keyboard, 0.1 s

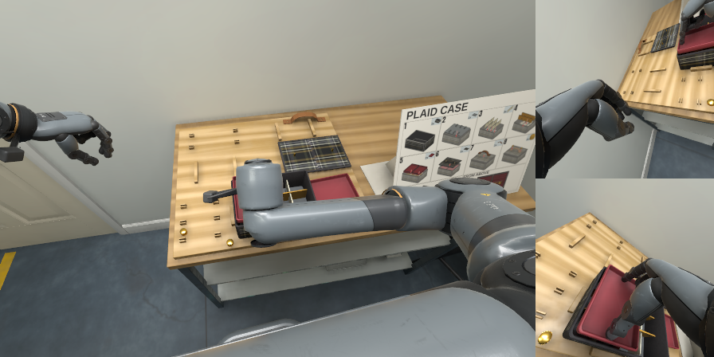R -30 529 330, 2 100 1, -4 0 100, 63, tips 15 -11 122, 28 94 127, 6 44 75, -13 40 67. L -379 435 368, 1 100 2, -57 2 -82, 12, tips 17 -32 124, 25 -61 125, 6 -61 125, -13 -40 67. Base. Head -13 55. Camera 649, 0 82 57, 100 0 0

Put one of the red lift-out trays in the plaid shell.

R> f3 w1 z23
